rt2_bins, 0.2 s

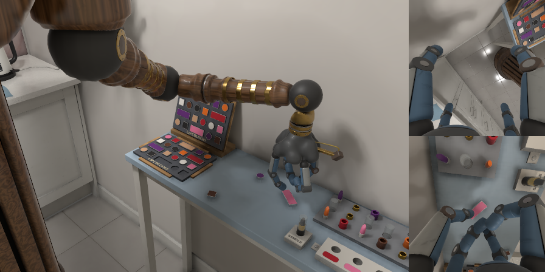R 481 -545 59, 0 1 -100, -60 80 1, 25, tips 0 -23 178, 34 0 132, 0 22 179, 17 0 149. L 642 257 329, 0 0 -100, 0 -100 0, 195, tips 0 110 179, 110 0 179, 0 -110 179, -110 0 179. Base. Camera -353 -693 709, 76 39 -52, 46 -89 0

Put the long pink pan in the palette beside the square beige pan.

0 128 126 126 128 128 129 223 128 128 128 128 128 128 128 128 128 128 128 128 128 128 128 128 128 128 0 128 128 128 128 128 128 128 128 128 128 128 128 128 128 128
